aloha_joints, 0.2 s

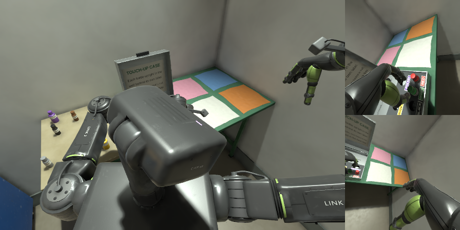R joints 24 117 20 92 116 -94 11, 315 -451 1197, 0 0 -100, 100 0 0, 96, tips 15 -12 123, 21 106 124, 4 106 125, -13 107 122, -28 104 102. L joints 94 4 -85 99 56 -84 77, 455 -125 912, 5 -3 -100, -94 32 -6, 34, tips 15 -22 124, 24 -71 126, 6 -71 125, -10 -40 66, -21 -39 59. Torso joints 293. Base. Camera -129 -58 1497, 73 1 -68, 1 -100 -1
[1.646, 0.078, -1.485, 1.734, 0.975, -1.464, 1.350, 0.35, 0.015, -0.022, 0.124, 0.024, -0.071, 0.126, 0.006, -0.071, 0.125, -0.010, -0.040, 0.066, -0.021, -0.039, 0.059, 0.419, 2.041, 0.347, 1.603, 2.032, -1.641, 0.184, 1.00, 0.015, -0.012, 0.123, 0.021, 0.106, 0.124, 0.004, 0.106, 0.125, -0.013, 0.107, 0.122, -0.028, 0.104, 0.102, 0.293, 0.000, 0.000, 0.000]

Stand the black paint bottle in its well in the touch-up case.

[1.654, 0.106, -1.471, 1.758, 0.989, -1.473, 1.342, 0.35, 0.015, -0.022, 0.124, 0.024, -0.071, 0.126, 0.006, -0.071, 0.125, -0.010, -0.040, 0.066, -0.021, -0.040, 0.059, 0.419, 2.042, 0.348, 1.604, 2.032, -1.641, 0.185, 1.00, 0.015, -0.012, 0.123, 0.021, 0.106, 0.124, 0.004, 0.106, 0.125, -0.013, 0.107, 0.122, -0.028, 0.104, 0.102, 0.293, 0.000, 0.000, 0.000]
